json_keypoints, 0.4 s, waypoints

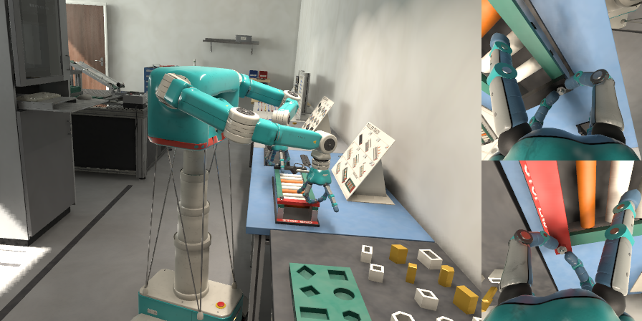R 561 -211 74, 0 0 -100, 64 76 0, 18, tips 0 -16 111, 92 0 112, 0 16 111, -96 0 108. L 333 150 75, 1 0 -100, -87 -50 0, 17, tips 0 15 110, 87 0 115, 0 -15 110, -86 0 116. Base. Camera 696 -1468 559, -30 91 -27, 94 33 6
{"right": {"points": [560.9, -210.6, 194.2, 548.6, -225.3, 74.3, 573.2, -196.1, 74.2], "thumb": [0.0, -16.0, 110.5], "index": [92.5, 0.0, 111.8], "middle": [0.0, 15.6, 110.6], "ring": [-96.1, 0.0, 108.2]}, "left": {"points": [331.8, 150.4, 194.9, 316.4, 140.6, 74.9, 348.8, 159.1, 75.0], "thumb": [0.0, 15.4, 110.4], "index": [87.5, 0.0, 115.5], "middle": [0.0, -15.3, 110.3], "ring": [-85.8, 0.0, 116.2]}, "base": [0.0, 0.0, 0.000]}

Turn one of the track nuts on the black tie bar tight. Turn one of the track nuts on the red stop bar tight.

{"right": {"points": [560.8, -210.5, 191.0, 550.2, -222.9, 71.1, 571.0, -198.3, 71.0], "thumb": [0.0, -17.0, 111.6], "index": [95.9, 0.0, 108.4], "middle": [0.0, 8.0, 110.7], "ring": [-95.7, 0.0, 108.5]}, "left": {"points": [332.3, 150.3, 194.7, 316.1, 140.1, 74.7, 349.8, 159.4, 74.8], "thumb": [0.0, 16.0, 110.8], "index": [95.2, 0.0, 109.1], "middle": [0.0, -15.9, 110.8], "ring": [-95.9, 0.0, 108.3]}}
